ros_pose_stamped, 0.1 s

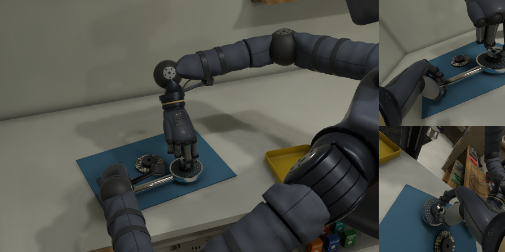R 503 20 64, 0 -1 -100, -81 58 -1, 22, tips 14 28 124, 24 64 125, 6 65 125, -9 40 61, -21 39 55. L 568 169 26, 8 -42 -91, -87 41 -26, 13, tips 14 -31 124, 20 -58 125, 4 -60 124, -13 -60 121, -28 -56 109. Base. Camera -129 863 926, 48 -65 -58, -80 -60 0
right_pose: {position: {x: 0.5025, y: 0.0196, z: 0.0638}, orientation: {x: 0.458, y: -0.889, z: 0.004, w: 0.001}}
right_gripper: {position: 0.0218}
right_thumb: {thumb_x: 0.0145, thumb_y: 0.0278, thumb_z: 0.1238}
right_index: {index_x: 0.0241, index_y: 0.0638, index_z: 0.1249}
right_middle: {middle_x: 0.0065, middle_y: 0.0655, middle_z: 0.1248}
right_ring: {ring_x: -0.0094, ring_y: 0.0399, ring_z: 0.0614}
right_little: {little_x: -0.0206, little_y: 0.0393, little_z: 0.0552}
left_pose: {position: {x: 0.5682, y: 0.1690, z: 0.0261}, orientation: {x: 0.502, y: -0.837, z: 0.204, w: 0.077}}
left_gripper: {position: 0.0125}
left_thumb: {thumb_x: 0.0143, thumb_y: -0.0314, thumb_z: 0.1237}
left_index: {index_x: 0.0196, index_y: -0.0581, index_z: 0.1254}
left_middle: {middle_x: 0.0038, middle_y: -0.0597, middle_z: 0.1244}
left_ring: {ring_x: -0.0131, ring_y: -0.0596, ring_z: 0.1215}
left_little: {little_x: -0.0278, little_y: -0.0558, little_z: 0.1092}
base: {forward: 0.0000, left: 0.0000, turn_left: 0.000}

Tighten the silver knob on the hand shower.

right_pose: {position: {x: 0.5016, y: 0.0199, z: 0.0636}, orientation: {x: 0.233, y: -0.972, z: 0.000, w: 0.000}}
right_gripper: {position: 0.0070}
right_thumb: {thumb_x: 0.0175, thumb_y: 0.0458, thumb_z: 0.1188}
right_index: {index_x: 0.0221, index_y: 0.0538, index_z: 0.1230}
right_middle: {middle_x: 0.0055, middle_y: 0.0564, middle_z: 0.1218}
right_ring: {ring_x: -0.0094, ring_y: 0.0399, ring_z: 0.0584}
right_little: {little_x: -0.0206, little_y: 0.0393, little_z: 0.0532}
left_pose: {position: {x: 0.5683, y: 0.1693, z: 0.0241}, orientation: {x: 0.504, y: -0.836, z: 0.202, w: 0.077}}
left_gripper: {position: 0.0001}
left_thumb: {thumb_x: 0.0168, thumb_y: -0.0603, thumb_z: 0.1118}
left_index: {index_x: 0.0195, index_y: -0.0460, index_z: 0.1210}
left_middle: {middle_x: 0.0045, middle_y: -0.0485, middle_z: 0.1192}
left_ring: {ring_x: -0.0124, ring_y: -0.0548, ring_z: 0.1196}
left_little: {little_x: -0.0277, little_y: -0.0558, little_z: 0.1092}
base: {forward: 0.0000, left: 0.0000, turn_left: 0.001}
